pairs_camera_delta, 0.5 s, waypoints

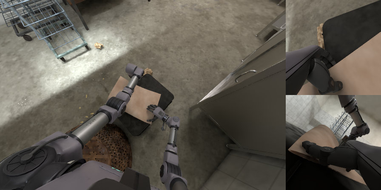R 69 143 858, -50 -10 86, -59 -69 -42, 35, tips 101 34 82, 24 84 125, 5 84 125, -14 79 121, -32 64 110. L -78 -88 897, -20 78 60, -30 53 -79, 43, tips 16 -15 124, 23 -75 124, 5 -71 125, -13 -71 121, -34 -73 109. Base. Head 20 69. Camera 1118, 0 -36 -93

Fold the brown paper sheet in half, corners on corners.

R: position x=-1 y=+6 z=+12 rotation rx=-0.9 ry=+1.3 rz=-0.2 grip=+1 thumb thumb_x=-3 thumb_y=-5 thumb_z=+5 index index_x=+0 index_y=-3 index_z=+0 middle middle_x=+0 middle_y=-3 middle_z=+0 ring ring_x=+0 ring_y=-2 ring_z=+0 little little_x=+1 little_y=-2 little_z=+0 | L: position x=+8 y=-34 z=-10 rotation rx=+7.4 ry=+3.2 rz=+0.1 grip=-14 thumb thumb_x=+0 thumb_y=-14 thumb_z=-1 index index_x=+0 index_y=+4 index_z=+1 middle middle_x=+0 middle_y=+3 middle_z=-1 ring ring_x=+0 ring_y=+2 ring_z=+0 little little_x=+1 little_y=+3 little_z=+0 | base forward=+0 left=+0 turn_left=+0.0 | head pan=-0.1 tilt=+0.0
